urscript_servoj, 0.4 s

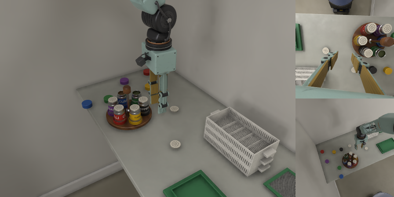R joints -5 44 101 1 36 11, 817 74 140, 0 1 -100, 11 99 1, 59. Torso joints 166. Camera 406 -578 694, 40 72 -57, 86 -50 -3
servoj([-0.0895, 0.7612, 1.7561, 0.0174, 0.6282, 0.1905])
rq_move(170)
set_torso([0.166])

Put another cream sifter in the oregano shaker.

servoj([0.0127, 0.8091, 1.7664, -0.0006, 0.5684, 0.1029])
